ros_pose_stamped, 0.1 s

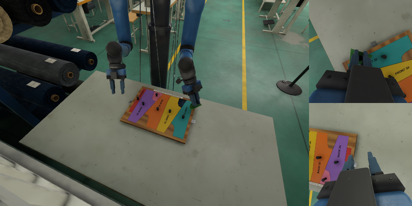R 485 -144 127, 49 9 -87, 13 -99 -2, 42. L 455 294 80, 33 40 -85, 67 -74 -8, 14. Base. Camera 997 161 684, -63 -12 -76, -17 98 -1
right_pose: {position: {x: 0.4847, y: -0.1439, z: 0.1271}, orientation: {x: -0.964, y: -0.059, z: -0.258, w: 0.029}}
right_gripper: {position: 0.0422}
left_pose: {position: {x: 0.4554, y: 0.2937, z: 0.0803}, orientation: {x: -0.902, y: -0.337, z: -0.234, w: 0.134}}
left_gripper: {position: 0.0144}
base: {forward: 0.0000, left: 0.0000, turn_left: 0.000}

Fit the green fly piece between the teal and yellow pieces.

right_pose: {position: {x: 0.4846, y: -0.1439, z: 0.1274}, orientation: {x: -0.964, y: -0.059, z: -0.258, w: 0.029}}
left_pose: {position: {x: 0.4420, y: 0.2756, z: 0.0801}, orientation: {x: -0.875, y: -0.401, z: -0.221, w: 0.156}}
left_gripper: {position: 0.0003}
base: {forward: 0.0000, left: -0.0001, turn_left: 0.000}
